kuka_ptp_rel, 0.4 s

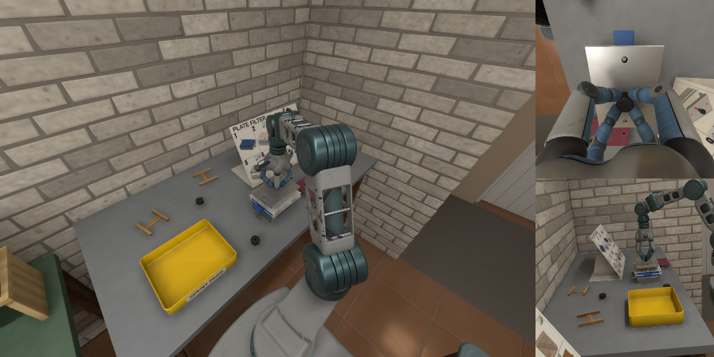R joints 87 -61 21 92 0 66 18, 432 -348 125, 0 0 -100, 71 -70 0, 22, tips 0 -20 155, 21 0 156, 0 21 157, -19 0 156. Torso joints 575. Base. Camera 1 105 705, 55 -51 -66, -69 -73 0

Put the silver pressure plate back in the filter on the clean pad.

PTP_REL {A1 0.16, A2 -0.21, A3 1.43, A4 1.69, A5 0.02, A6 -3.10, A7 0.02}
GRIP(7.5)
SET_thumb({thumb_x 0.0, thumb_y -16.8, thumb_z 10.8})
SET_index({index_x 26.9, index_y 0.0, index_z 22.9})
SET_middle({middle_x -1.0, middle_y 25.9, middle_z 22.9})
SET_ring({ring_x -24.8, ring_y 0.0, ring_z 19.9})
